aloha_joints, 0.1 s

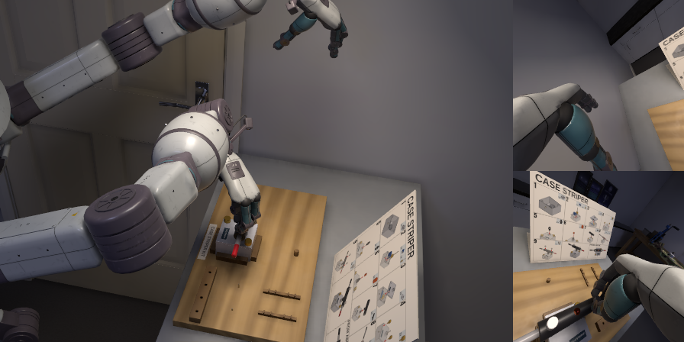R joints 153 22 -109 98 89 -109 138, 752 -66 164, 1 -2 -100, 35 -94 3, 5, tips 21 45 153, 34 71 154, 9 70 154. L joints 150 12 -68 37 54 -105 9, 940 195 477, -16 34 -93, -99 -4 16, 119, tips 21 14 152, 30 -130 154, 6 -130 154. Torso joints 294. Base. Camera 548 -1090 1157, 17 76 -63, 98 -17 6
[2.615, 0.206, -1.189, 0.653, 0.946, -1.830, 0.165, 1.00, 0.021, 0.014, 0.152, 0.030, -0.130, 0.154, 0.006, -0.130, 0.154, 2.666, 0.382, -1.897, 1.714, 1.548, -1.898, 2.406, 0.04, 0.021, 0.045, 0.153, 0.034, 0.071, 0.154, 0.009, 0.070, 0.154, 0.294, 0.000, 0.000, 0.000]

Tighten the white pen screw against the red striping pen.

[2.615, 0.205, -1.189, 0.652, 0.946, -1.830, 0.166, 1.00, 0.021, 0.013, 0.152, 0.030, -0.130, 0.154, 0.006, -0.130, 0.154, 2.672, 0.411, -1.889, 1.762, 1.492, -1.852, 2.305, 0.05, 0.021, 0.044, 0.153, 0.034, 0.072, 0.154, 0.009, 0.071, 0.154, 0.294, 0.000, 0.000, 0.000]
